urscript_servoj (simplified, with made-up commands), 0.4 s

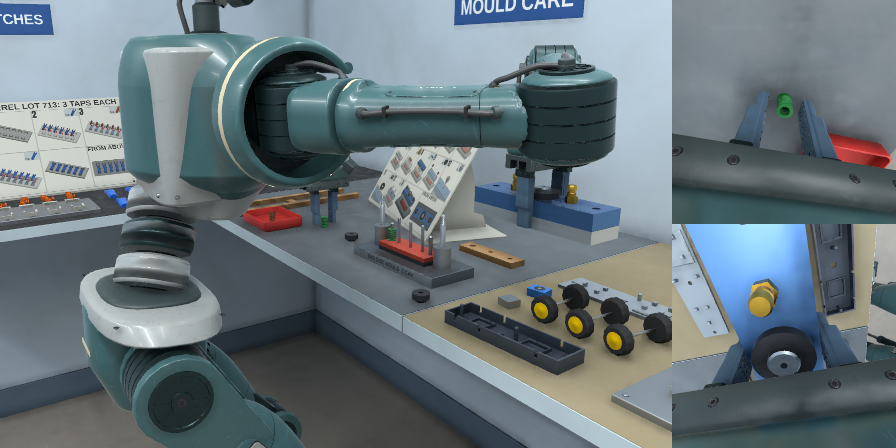R joints 94 66 -86 113 -85 96 -44, 410 -299 941, 0 0 -100, -100 -2 0, 58. L joints 80 69 -96 110 -99 77 -46, 406 328 800, -1 0 -100, -100 -3 1, 32. Torso joints 330. Base. Camera -300 -906 1178, 49 83 -27, 86 -52 -2
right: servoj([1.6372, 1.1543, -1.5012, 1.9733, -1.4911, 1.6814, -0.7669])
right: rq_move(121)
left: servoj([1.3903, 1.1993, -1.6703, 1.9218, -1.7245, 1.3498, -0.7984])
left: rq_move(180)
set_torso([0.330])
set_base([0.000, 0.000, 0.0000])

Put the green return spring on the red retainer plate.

right: servoj([1.6462, 1.1529, -1.4947, 1.9748, -1.4835, 1.6927, -0.7629])
right: rq_move(144)
left: servoj([1.3880, 1.2004, -1.6708, 1.9250, -1.7271, 1.3474, -0.7962])
left: rq_move(254)
